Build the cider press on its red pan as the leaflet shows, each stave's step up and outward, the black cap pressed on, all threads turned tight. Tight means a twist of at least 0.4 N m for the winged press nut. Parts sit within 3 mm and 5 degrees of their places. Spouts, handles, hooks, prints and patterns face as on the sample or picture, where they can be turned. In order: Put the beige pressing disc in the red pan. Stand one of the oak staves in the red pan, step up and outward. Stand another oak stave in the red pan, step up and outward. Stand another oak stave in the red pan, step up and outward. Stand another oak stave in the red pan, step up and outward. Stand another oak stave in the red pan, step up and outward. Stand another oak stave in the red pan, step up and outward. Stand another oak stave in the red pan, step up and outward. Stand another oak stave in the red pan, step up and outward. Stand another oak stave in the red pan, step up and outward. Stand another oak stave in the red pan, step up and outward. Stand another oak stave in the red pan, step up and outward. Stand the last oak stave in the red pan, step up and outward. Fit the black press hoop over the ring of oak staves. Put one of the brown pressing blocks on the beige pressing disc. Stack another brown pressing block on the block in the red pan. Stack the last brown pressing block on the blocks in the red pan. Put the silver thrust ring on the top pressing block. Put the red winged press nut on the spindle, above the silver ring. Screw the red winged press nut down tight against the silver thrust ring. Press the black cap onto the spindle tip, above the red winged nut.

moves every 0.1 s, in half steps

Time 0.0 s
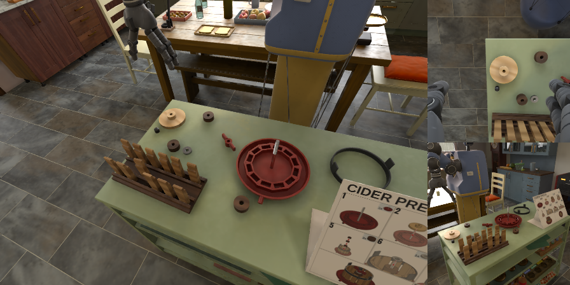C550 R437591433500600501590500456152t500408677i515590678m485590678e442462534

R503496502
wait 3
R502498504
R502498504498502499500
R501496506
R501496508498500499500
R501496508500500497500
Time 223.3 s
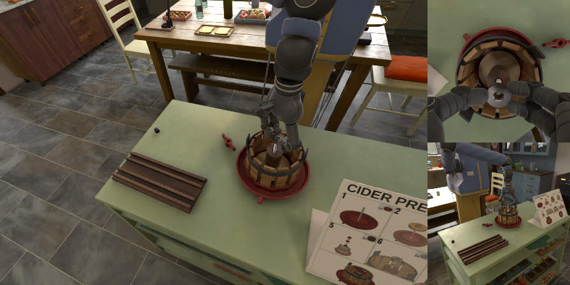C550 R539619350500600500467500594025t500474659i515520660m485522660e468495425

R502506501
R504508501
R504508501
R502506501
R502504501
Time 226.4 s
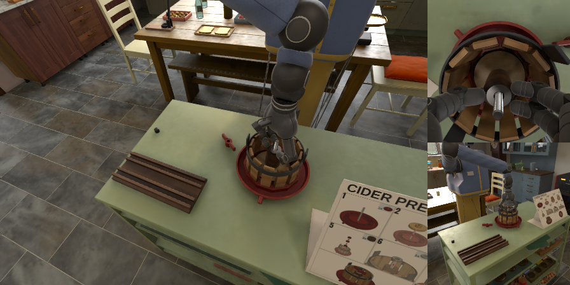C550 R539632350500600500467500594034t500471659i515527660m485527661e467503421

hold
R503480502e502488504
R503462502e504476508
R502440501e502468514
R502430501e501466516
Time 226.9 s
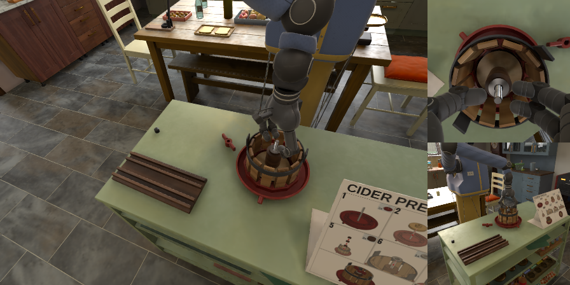C550 R538623350500600500467500595033t500472659i515527660m485527661e468498423

R503428500e503462517
R504438501
R502456501
R502476501
R503488500
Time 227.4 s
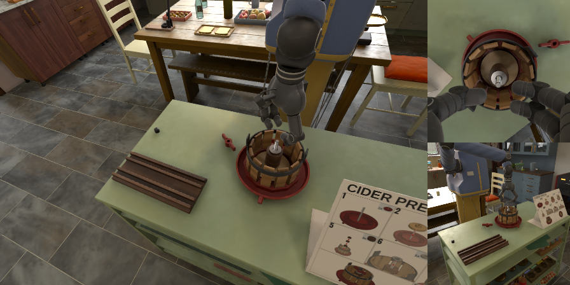C550 R538611350500600500467500594033t500472659i515527660m485527661e468490427

hold
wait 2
Rt500493507i500507506m500507506
Rt500475517i500527517m500526517
Rt500451519i500549518m500548518
Rt500452511i500553510m500553510
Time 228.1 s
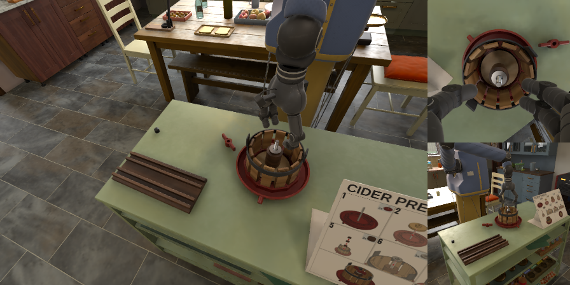C550 R539611350500600500467500594085t500446676i515554677m485553678e469490427

Rt500463501m500536501
Rt500481497i500517498m500517498
hold
hold
R492502511500506500500t500504500i500496500m500496500
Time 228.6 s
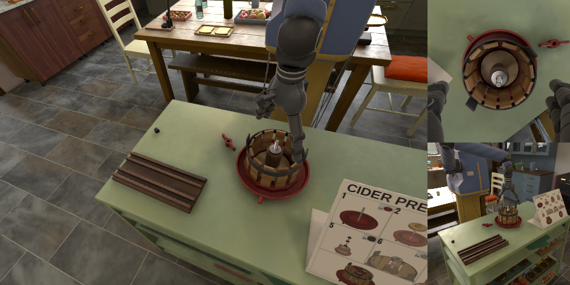C550 R539611350500600500467500595152t500408677i515591678m485590679e469490427

R479508522500514500500t500512500i500488500m500488500
R463516538500528500500
R450522550500540500500t500510499i500490499m500491499
R442526557500552500500t500507499i500490499m500491499e442528544
R442528557502558501500t500506500i500489500m500490500
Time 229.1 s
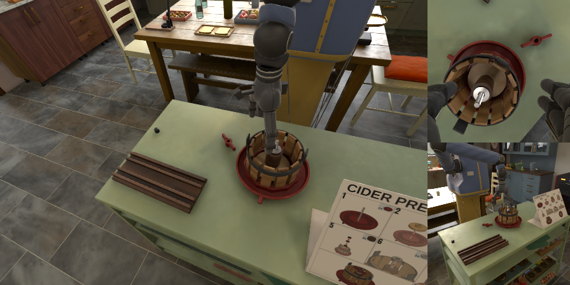C550 R527616360500600499497501600129t500423677i515574678m485575678e456495436

R442528557502560501500t500506500i500488500m500489500
R444530556502560501500t500507500i500488500m500489500
R445534554502560501500t500507500i500488500m500489500
R447542553502560501500t500507500i500488500m500489500e448538549
R451550549500560500500t500508500i500488500m500489500e456538545
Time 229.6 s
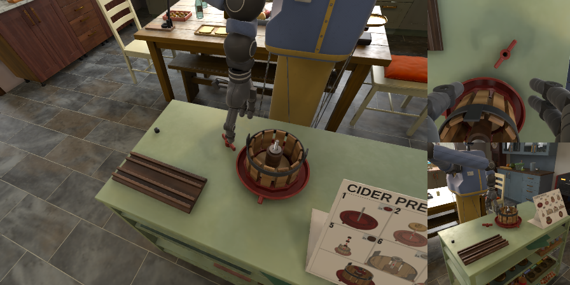C550 R511626375500600500552501586101t500433677i515556678m485558678e441504450

R457558543502560501500t500509500i500488500m500489500
R470562532502552501500t500509500i500488500m500488500
R481562521502544501500t500509500i500488500m500488500
R490548510500532500500t500509500i500490500m500488500
R499530504500518500500t500510500i500495500m500495500
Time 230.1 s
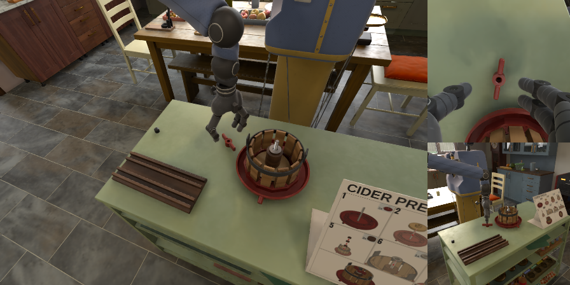C550 R503642382499600500584500554070t500447677i515539678m485541678e434517455

R503512502500508500500t500512500i500496500m500494500
Rt500512500i500498500
Rt500501500i500498500m500498500
Rt500505499i500494499m500494499
R502500501t500505500i500495500m500495500
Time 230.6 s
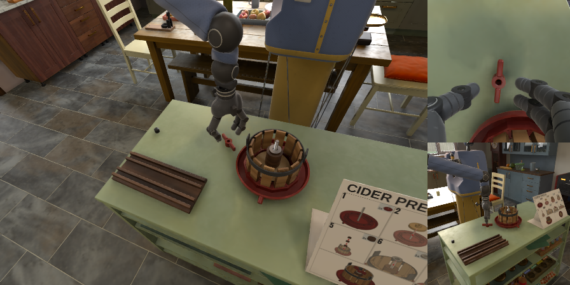C550 R503644383499600500586500551054t500458677i515534678m485535678e434518455

R502510501500502500500t500505500i500495500m500495500
R502524501500504500500t500505500i500496500m500495500
R503534500500504500500t500505500i500495500m500495500e503522490
R503538500499504502500t500505500i500495500m500495500e499524492
R504534501t500505500i500495500m500495500e497526493
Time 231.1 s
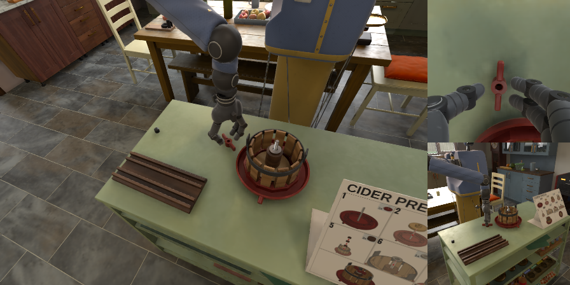C550 R503651383499600501588500548037t500467677i515527678m485527678e434522453

R503526502t500505500i500495500m500495500e498520496
R502512501500500500500t500505500i500495500m500495500
Rt500505500i500495500m500495500
Rt500505500i500495500m500495500
Rt500505500i500495500m500495500
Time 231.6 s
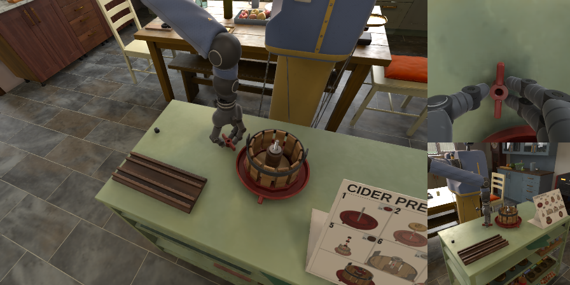C550 R503655383499600500588501548023t500474677i515519678m485520678e434524452

Rt500505500i500495500m500495500
Rt500502500i500499500m500498500
Rt500510496i500493497m500492497
Rt500519492i500486494m500485494
R503496502t500524489i500482492m500481491
R503482502
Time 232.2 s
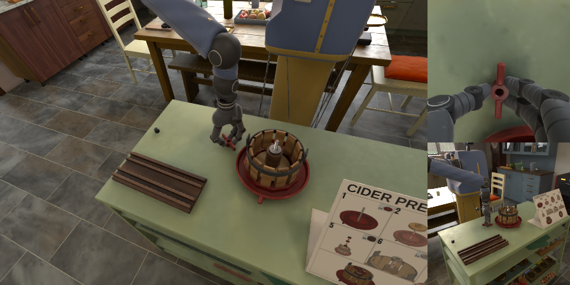C550 R503655383499600500588501548017t500478676i515516677m485517678e434524452

R502462501500498500500t500523490i500482493m500481492
R503440500500488500500
R504424501500478500500
R504418501500464500500e506446516
R506420499500450500500
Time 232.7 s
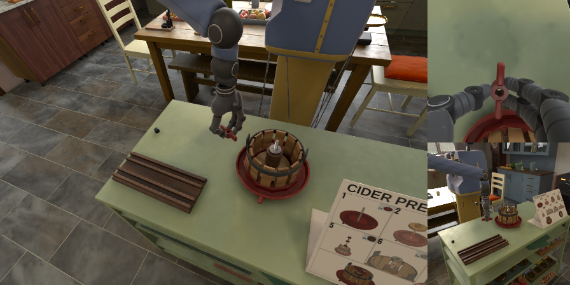C550 R503640383499600500579500562016t500478676i515516678m485517678e434514456

R510420493500440500500
R518422486502438501500
R527426480500438503500e526448487
R535434471499436502500e531452480
R543442464500436500500e533460474
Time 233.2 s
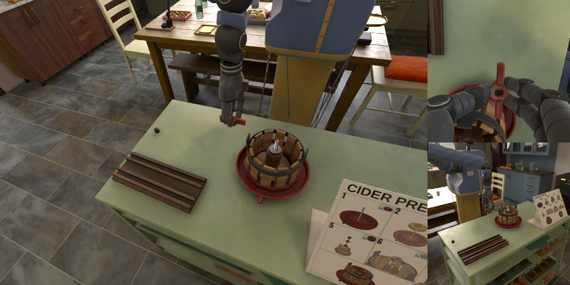C550 R508620378499600499532501595016t500478676i515516678m485517678e440500455

R548450460500436500500e540466464
R553460457500438500500e544468458
R555466453500436500500
R556476452500436500500
R559480451499436502500
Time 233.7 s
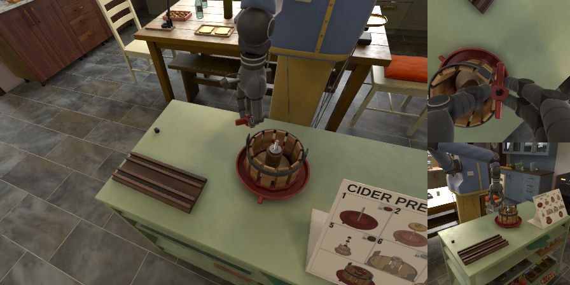C550 R522611366500600500472500596016t500478676i515516678m485517678e453491443

R559484451499438502500
R560486450500438500500e558480453
R557492450500444500500
R554500455497452500500
R538510471498468499500
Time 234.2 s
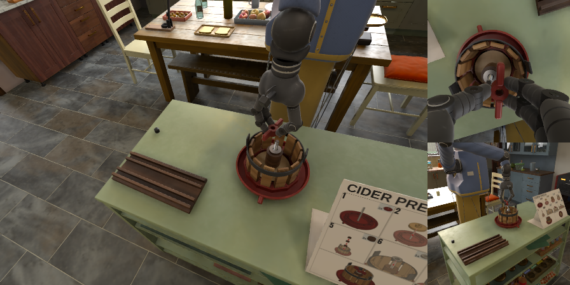C550 R537609352499600500427499568016t500478676i515516678m485517678e469486429

R520516485498482499500
R508510496498492499500
R504500501
hold
hold
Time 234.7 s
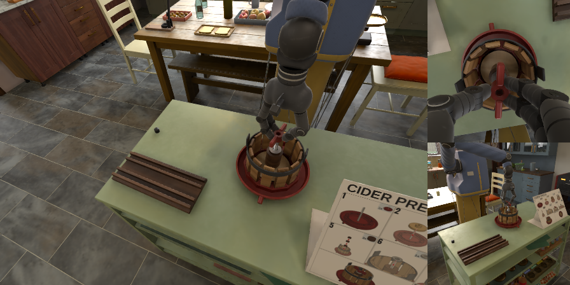C550 R539612350500600500421500561016t500478676i515516678m485517678e471488427

hold
R503502500502500501500
R504506498
R504508498500500503500
R503508500
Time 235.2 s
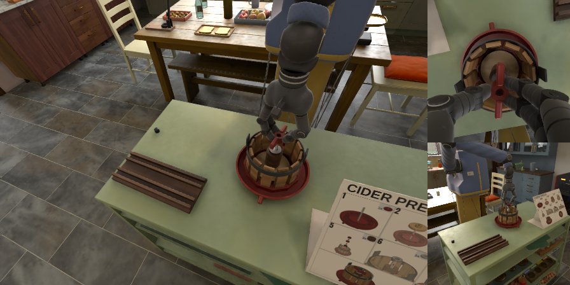C550 R539613349499600501421499561016t500478676i515516678m485517678e472488426

R502508501
R502508501500500500500
R502508501
R503508500
R503506500
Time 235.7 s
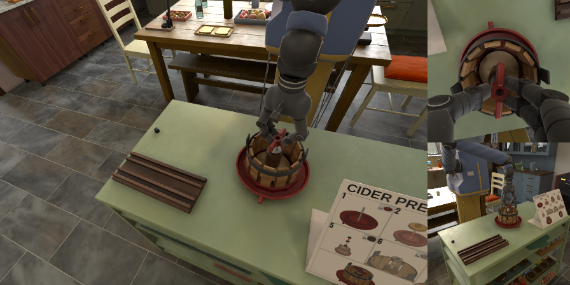C550 R539616349499600501421499561016t500478676i515516678m485517678e472490425

R503506502
R503508502
R503508500
R503508500
R503508502
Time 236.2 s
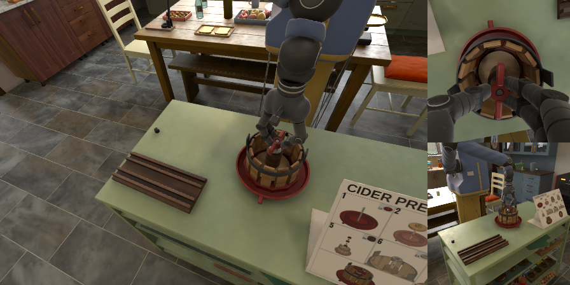C550 R539619349499600501421499561016t500478676i515516678m485517678e471492424

R502508501
R502508501
R502508501
R503508500
R503506500
